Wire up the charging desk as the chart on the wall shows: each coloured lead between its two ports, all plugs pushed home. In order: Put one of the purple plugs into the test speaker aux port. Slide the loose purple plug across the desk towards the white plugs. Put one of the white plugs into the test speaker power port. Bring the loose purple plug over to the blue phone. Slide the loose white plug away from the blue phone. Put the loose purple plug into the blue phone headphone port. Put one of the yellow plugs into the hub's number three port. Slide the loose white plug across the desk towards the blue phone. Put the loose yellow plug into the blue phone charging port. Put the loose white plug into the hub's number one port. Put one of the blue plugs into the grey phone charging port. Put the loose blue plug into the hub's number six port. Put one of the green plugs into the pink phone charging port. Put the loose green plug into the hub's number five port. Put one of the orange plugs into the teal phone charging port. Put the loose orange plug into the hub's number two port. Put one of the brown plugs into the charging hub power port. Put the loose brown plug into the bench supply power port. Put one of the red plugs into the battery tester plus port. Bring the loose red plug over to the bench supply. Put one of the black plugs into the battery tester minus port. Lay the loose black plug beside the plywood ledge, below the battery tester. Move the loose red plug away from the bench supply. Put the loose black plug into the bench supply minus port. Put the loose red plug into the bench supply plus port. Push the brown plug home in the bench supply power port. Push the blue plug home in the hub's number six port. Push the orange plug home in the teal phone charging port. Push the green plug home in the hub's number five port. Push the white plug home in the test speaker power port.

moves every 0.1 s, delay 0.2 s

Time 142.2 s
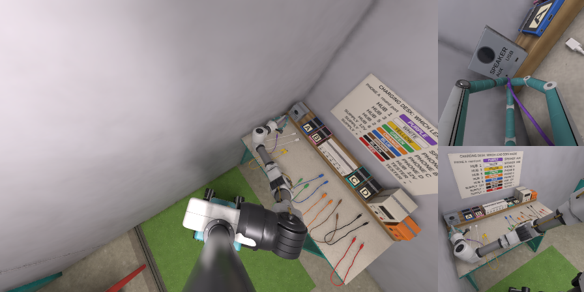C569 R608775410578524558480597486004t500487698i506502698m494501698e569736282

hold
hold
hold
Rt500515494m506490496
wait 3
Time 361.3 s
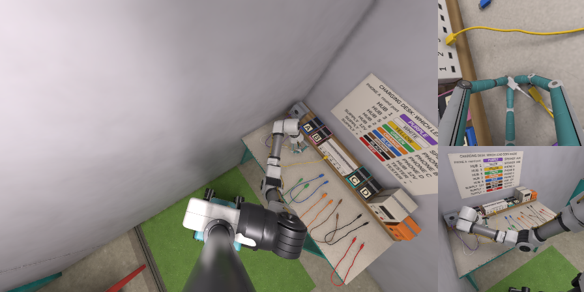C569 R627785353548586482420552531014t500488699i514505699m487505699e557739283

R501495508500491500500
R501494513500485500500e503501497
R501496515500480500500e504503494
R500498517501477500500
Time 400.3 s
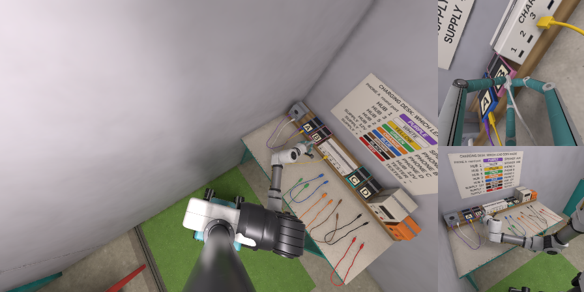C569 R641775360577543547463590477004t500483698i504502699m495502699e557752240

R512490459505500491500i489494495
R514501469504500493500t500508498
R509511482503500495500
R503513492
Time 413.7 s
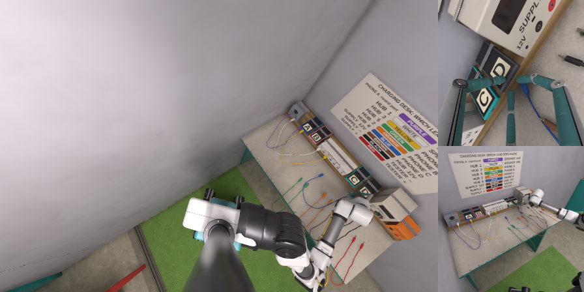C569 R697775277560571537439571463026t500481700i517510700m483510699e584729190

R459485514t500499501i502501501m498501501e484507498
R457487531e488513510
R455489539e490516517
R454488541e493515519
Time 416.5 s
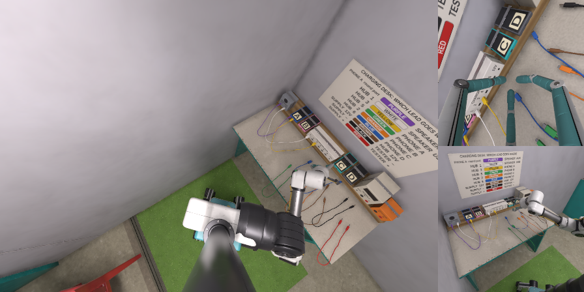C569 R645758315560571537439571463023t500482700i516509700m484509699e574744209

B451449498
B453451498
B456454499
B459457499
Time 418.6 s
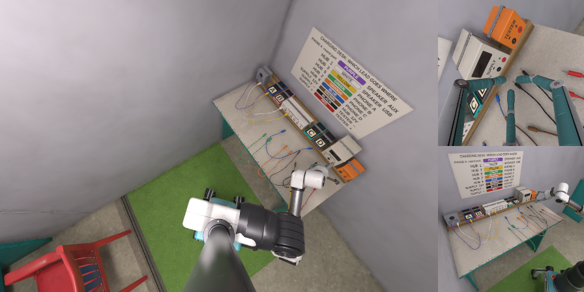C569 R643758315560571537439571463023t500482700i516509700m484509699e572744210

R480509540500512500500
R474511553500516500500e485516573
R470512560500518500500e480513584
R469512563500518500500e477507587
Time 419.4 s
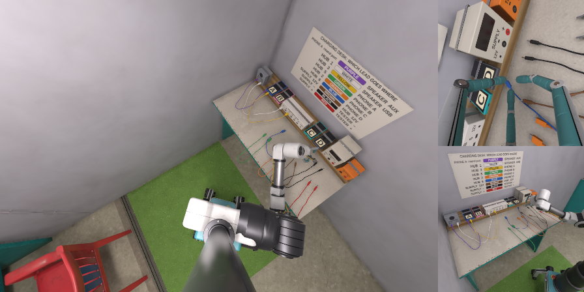C569 R630764345569571516431571484023t500482700i516509700m484509699e561750252

R488503522500507500500
R494502509
hold
hold
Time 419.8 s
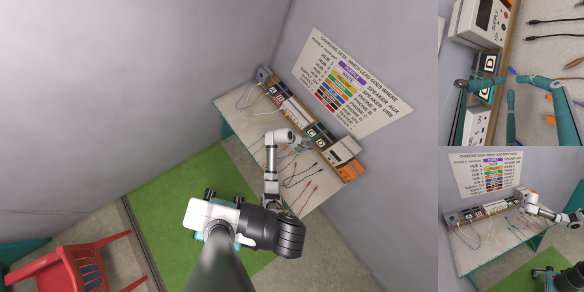C569 R625766354570571508430571492023t500482700i516509700m484509699e558747265

hold
R507506500
R516512501501502499500
R528520503501503498500
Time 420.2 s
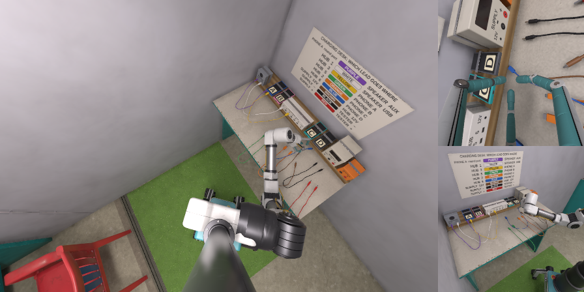C569 R625767354570571508430571492023t500482700i516509700m484509699e558747265

R536526505501504497500
R540531505
R538534503500502498500
R528532502501501499500
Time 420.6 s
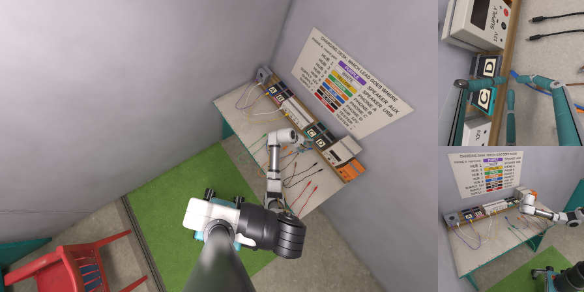C569 R637774356572569506431573495023t500482700i516509700m484509699e562746266

R516528501
R506520500
R501513499t500503500i497499500m502499500
R499507499t500505500i496498500m504498500
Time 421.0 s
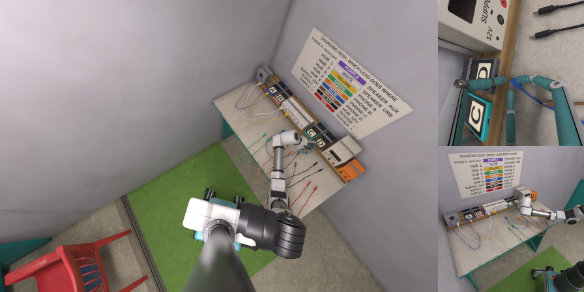C569 R644784356573568505432573496023t500482700i516509700m484509699e565745266

R499505499t500505500i496498500m504498500
R499504500t500504500i496499500m504499500
R499504500t500501500i498501500m501501500
Rt500503499i495500499m505500499
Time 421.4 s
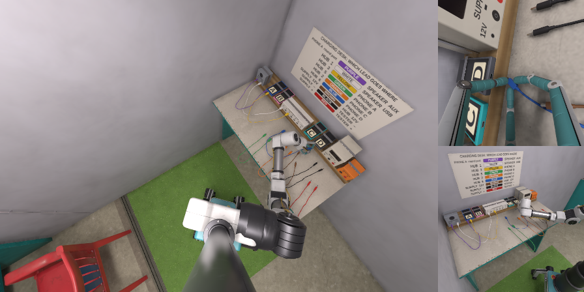C569 R644785356573568506432573496012t500488699i512504699m488505699e565745266

Rm504500499
R499501499t500504499i494500499m505500499
R499499499m505500499
R499495499
R499491499
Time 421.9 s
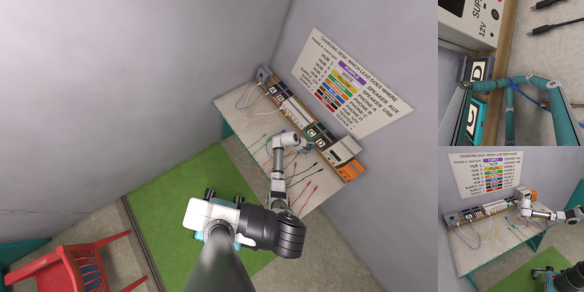C569 R644786357573568506432573496008t500492698i511503699m489504698e566745266

R495484497
R492481495
R491485495
hold
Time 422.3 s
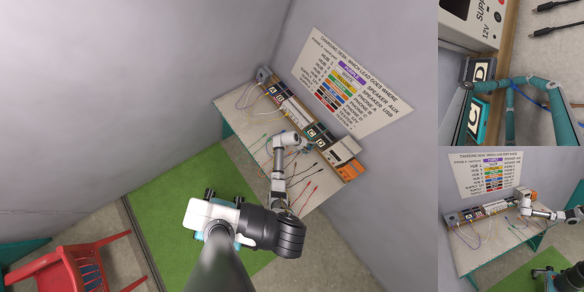C569 R643782356573568506432573496007t500493698i511504699m489504699e565745265

R497497498
hold
hold
hold
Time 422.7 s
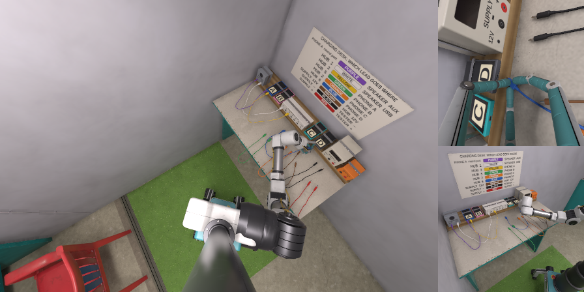C569 R642780355573568506432573496007t500493698i511504699m489504699e565745265

R495492497499498501500
R493483494499494502500
R494474493499489504500e504502488
R499471493498484506500
R511476499498481507500
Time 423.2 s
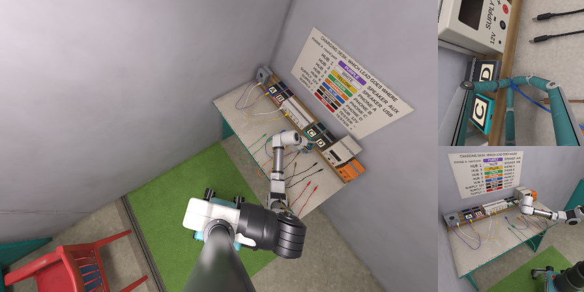C569 R641776354572569508431572493007t500493698i511504699m489504699e565746262

R522484504497480507500
R530492507497479507500
R531496508497480507500
R522498505498486505500
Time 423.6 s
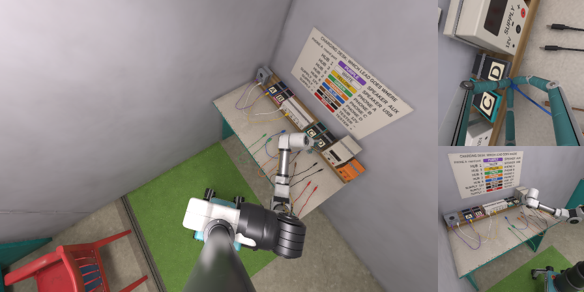C569 R644770355563575520429566476007t500493698i510504699m489504699e573745259

hold
hold
hold
hold
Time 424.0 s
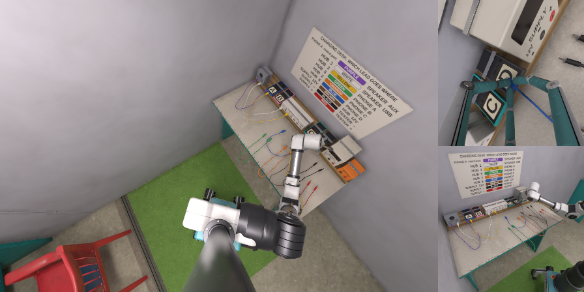C569 R650769358555579527430561464007t500493698i510504699m489504699e578743258

hold
R497504497500497502500
R496507495500494503500
R496508494499493504500
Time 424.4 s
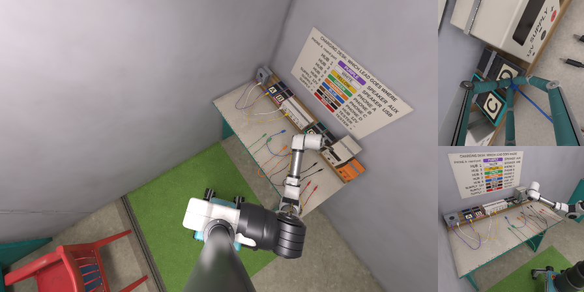C569 R650770358555579527430561463007t500493698i510504699m489504699e578743258

R497508496499493503500
R497506498t500499500i496500499m504500499
R497506499t500495501i500502500m501502500
R497504498t500492501i502503500m498503500
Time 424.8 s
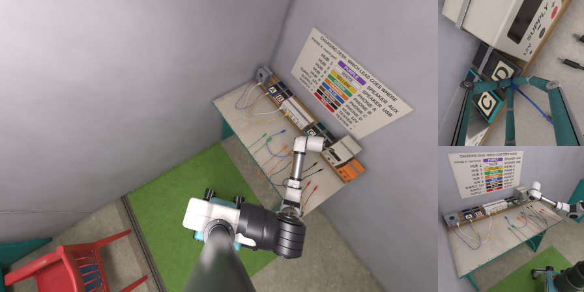C569 R649772357549581531431558457008t500493698i510504699m489504699e580743255

R496504498m499503501
R495504497t500490501i506505500m495505501
R495504497501500500500t500492500i505503500e496503498
R495504497503500496500t500493500m497502500
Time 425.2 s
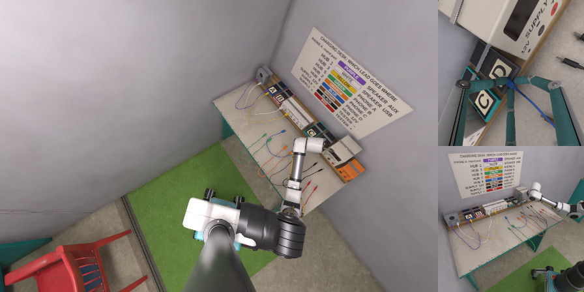C569 R648774356549581531431558457019t500483699i513508699m486508700e579743254

R496504498505499492500t500500499
R497504498507499489500t500503500
R497505498507500489500
R498504499505500492500
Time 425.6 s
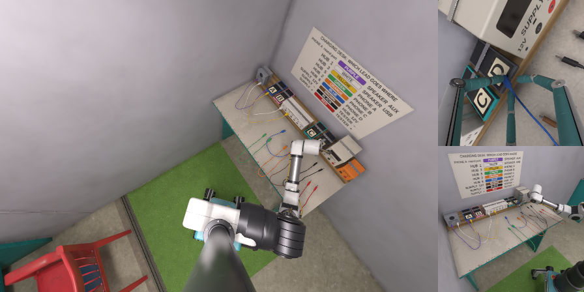C569 R648774356554577535435564459027t500479699i517510699m483510700e576745249

hold
Rt500502500
R499500499
hold
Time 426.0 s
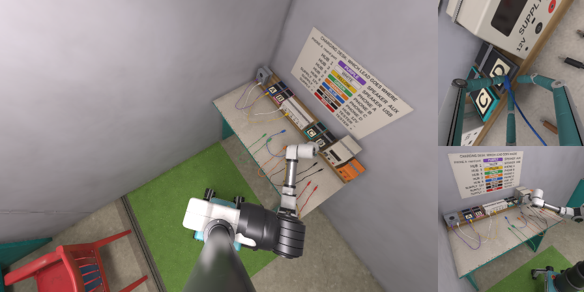C569 R648775356559571538440570462026t500480700i517510699m483510700e575746246

hold
R498502499503500495500t500501500i496498500m505497500
R497504499506500490500
R496506499509500486500i496498500
R496506499510500484500i496498500m505497500
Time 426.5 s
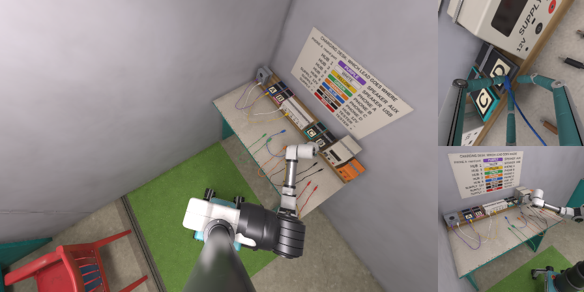C569 R648775356561569539442572463023t500480700i515509699m486508700e573747244

R496506500510500483500
R495506500510500484500i496498501m505497500
R496505500507500489500i496498501m505497500
R497503500i496497500m505497500
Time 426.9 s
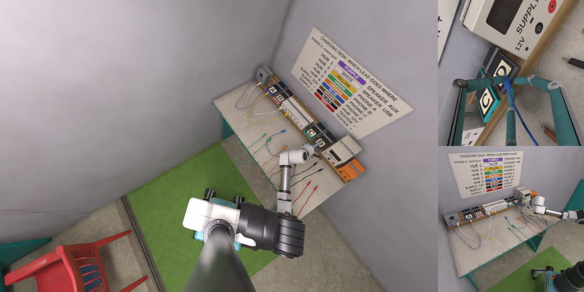C569 R648776356572553545455585472015t500480700i511506699m492505700e568749238

Ri494496500m504497500
Rt500503499i497498499m502499499
R499499500t500508497i492495496m508495496
R498498499501500499500t500509497i491495495m509495495
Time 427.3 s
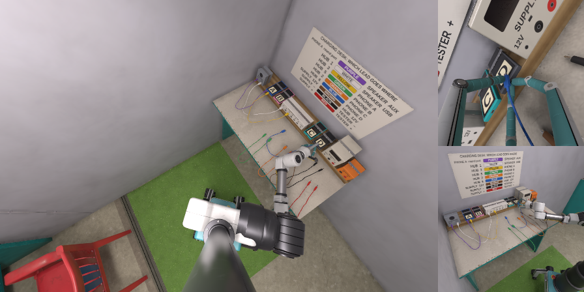C569 R647776357575546547461589476008t500480700i506503701m496503700e567750236

R491498494503500495500m509495496
R482500488505500491500t500507498i491496496m509495496e483504482
R478504484506500489500t500508498i489495496m511495496e479504477
R480507484506500490500t500509498i488494495m512494495
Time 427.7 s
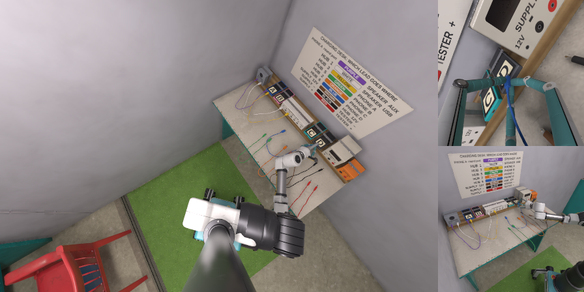C569 R646775356577543548464590477004t500484698i505502699m497501699e564750234

R487507489505499493500t500510497i487494494m513493494
R493505494t500510497i485493493m515492493
Rt500511497i484492493m516491493
Rt500512496i483491492m517490492
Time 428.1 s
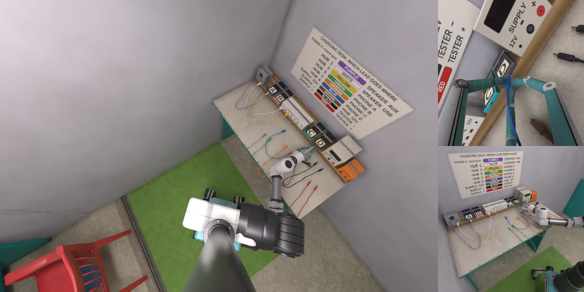C569 R641776352580532551473595483003t500485698i505502699m497502699e560751228

hold
hold
R502502498501493499500t500515495i479489490m521488489
R505504497503485498500t500516494i478488489m523487488
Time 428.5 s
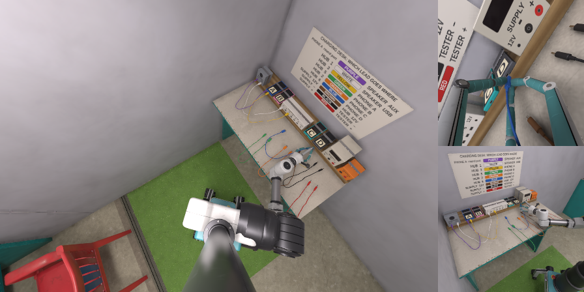C569 R641776352580531551474595484003t500485698i505502699m497502699e560751228

R507505496504479497500t500517494i476487488m524487488
R508504496504476497500t500518493i475487487m525486486
R508504497504475497500t500519493i474486486m526485486
R508503498504476497500t500520493i473485486m527484485
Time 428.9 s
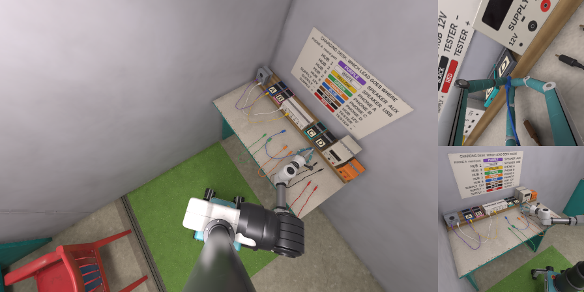C569 R642777352570527567480596483002t500486698i505502699m497502699e569747218

R508505499503479498500t500521492i471484484m528483484
R508506500502484499500t500522492i470484484m530483483
R506505500501489500500t500523491i469483482m531482482e540478491
Rt500524491i468482482m532481481e527485494
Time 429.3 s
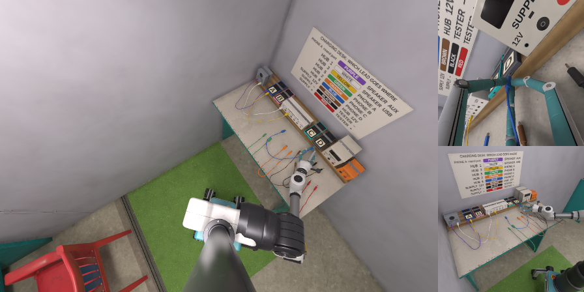C569 R644778353552522582487598483001t500486698i505502699m498502699e579742211

Rt500525490i467482481m533481480
Rt500526489i465481479m534480479
Rm535480478
hold
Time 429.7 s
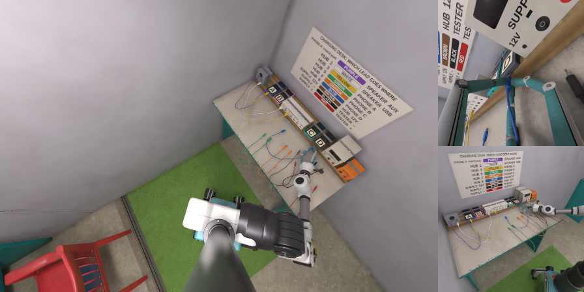C569 R644779354548521585488598482001t500487698i505502699m498502699e584738210

R500500500500501500500
R500499502501503502500
R500499503
R500499503501503502500e491506506
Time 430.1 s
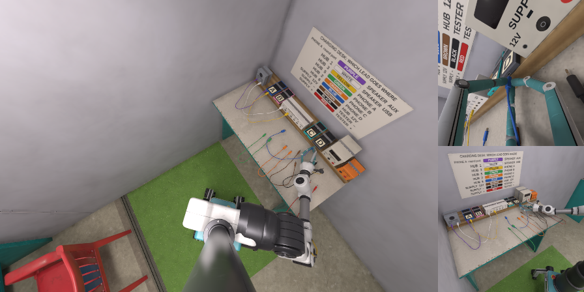C569 R644779354549522585487598483001t500487697i505502699m498502699e583739210

R501500502
R502501501
R503501502
R504500502
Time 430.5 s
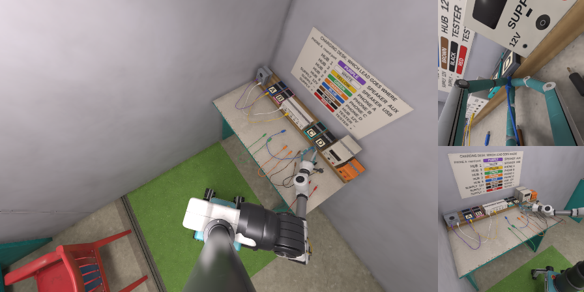C569 R645778354550522584485597484001t500487697i505502699m498502699e581741212

R505500503
R506500503
R508500504
R509500505
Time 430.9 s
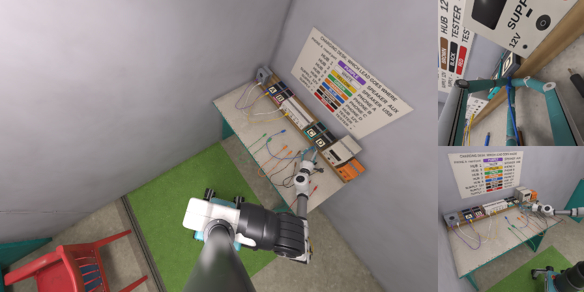C569 R646778355550522584485597484001t500488697i504502699m498503699e582741213

R510500505
R510500506
R509500505
hold
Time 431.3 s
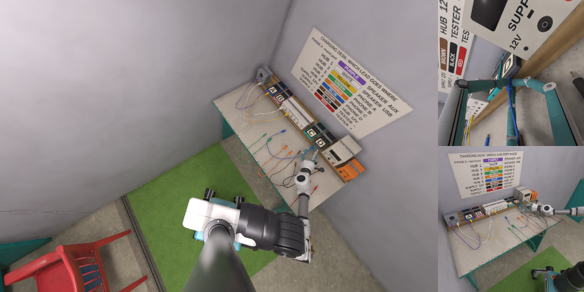C569 R648778356550522584485598484001t500489696i505503699m498503699e585740214

hold
R504501502m534478478
R501501500t500516495i475485486m524484486
R498501498t500503501i495496496m503496496
R494501496t500495503i509504500m489504500e490504496
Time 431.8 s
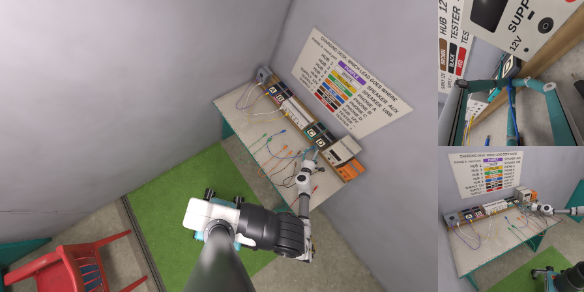C569 R649778356550522584485597484001t500489696i504503699m498504699e585740214

R487500492t500494503i510505501m487505501e477509493
R479499489500501500500t500495502e463514492
R479494489499505500500e457516495
R483494492498508501500t500499500e464513500
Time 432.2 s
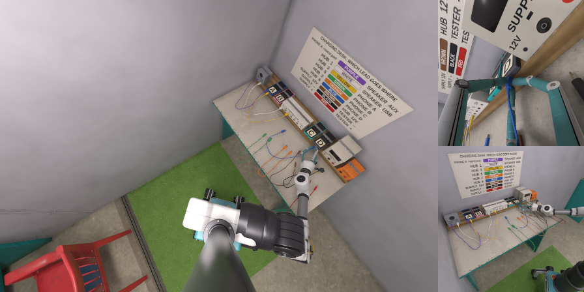C569 R645778354550522584485597484018t500483699i513507699m487507699e577742211

R488496495496510502500t500501500e485506500
R489499496494511503500
R489495496493514504500
R488491496492517505500
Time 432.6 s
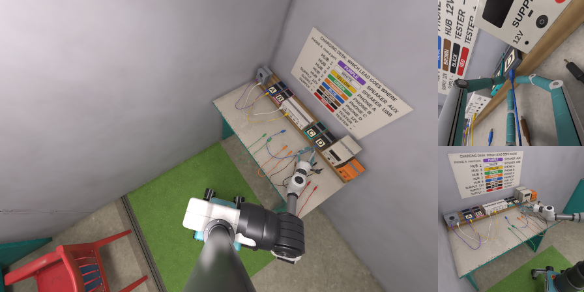C569 R641776351556525579482597483022t500482700i515508700m485509700e569745211

R488487497491519506500
R489485499491519506500
R490483500491519506500
R487481504491517507500t500497500i503502500m498502500
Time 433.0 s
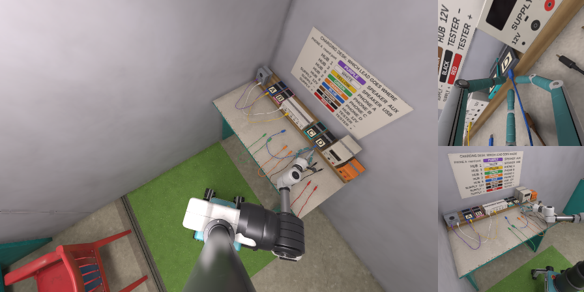C569 R638773350568534565473594479022t500483700i515508700m485509700e570747216

R477477513491512510500
R465475524490507512500m498501500
R456476533490504515500
R450480538490502516500
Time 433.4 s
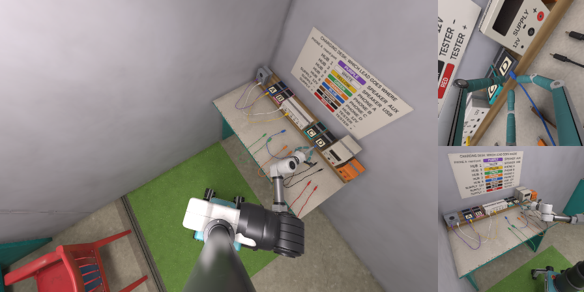C569 R634768351574547548460588475027t500480700i517510700m483510700e565750231

R448487540490502516500e476498573
R446492541490502516500
R446496541490502516500
R447499541490502516500
